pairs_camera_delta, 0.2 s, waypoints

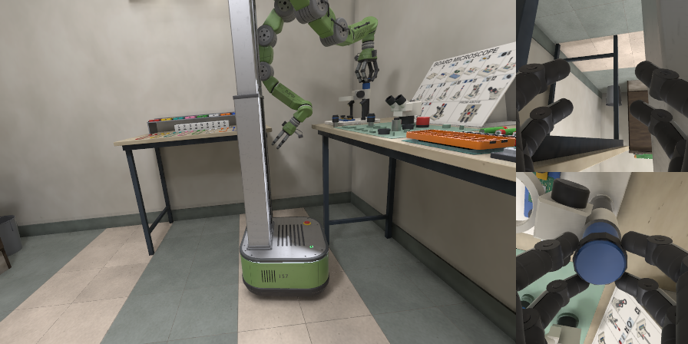R 583 -494 1281, 9 96 25, 93 -17 33, 32, tips 19 -25 146, 18 23 146, -18 19 145, -18 -19 145. L 112 -165 1416, -59 73 35, -21 27 -94, 50, tips 18 33 147, 18 -33 147, -18 -33 147, -18 33 147. Base. Camera 943, -8 -96 -26

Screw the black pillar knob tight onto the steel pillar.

R: position x=-2 y=-1 z=+2 rotation rx=+0.1 ry=+0.1 rz=+0.1 grip=+12 thumb thumb_x=-1 thumb_y=-5 thumb_z=+0 index index_x=+0 index_y=+6 index_z=+0 middle middle_x=+0 middle_y=+12 middle_z=+1 ring ring_x=+0 ring_y=-12 ring_z=+0 | L: position x=+0 y=+0 z=+0 rotation rx=+0.0 ry=+0.0 rz=+0.0 grip=+1 thumb thumb_x=+0 thumb_y=+0 thumb_z=+0 index index_x=+0 index_y=+0 index_z=+0 middle middle_x=+0 middle_y=+0 middle_z=+0 ring ring_x=+0 ring_y=+0 ring_z=+0 | base forward=+0 left=+0 turn_left=+0.0
